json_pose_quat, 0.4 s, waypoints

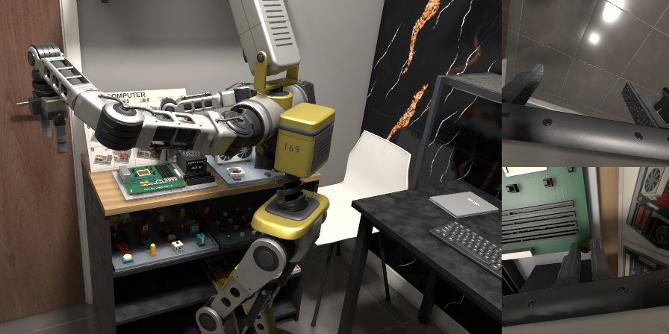R 538 -153 45, 0 0 -100, 87 -48 0, 15. L 433 443 333, 0 0 -100, -92 39 0, 110. Base. Camera -513 1184 798, 42 -81 -41, -87 -49 7
{"right": {"position": [0.538, -0.153, 0.045], "rotation": [0.000, 0.861, 0.508, 0.000], "gripper": 0.015}, "left": {"position": [0.433, 0.443, 0.333], "rotation": [0.000, 0.553, -0.833, 0.001], "gripper": 0.110}, "base": [0.000, 0.000, 0.000]}

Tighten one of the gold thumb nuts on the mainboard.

{"right": {"rotation": [0.000, 0.871, 0.491, 0.000], "gripper": 0.030}, "left": {"position": [0.433, 0.443, 0.332]}}
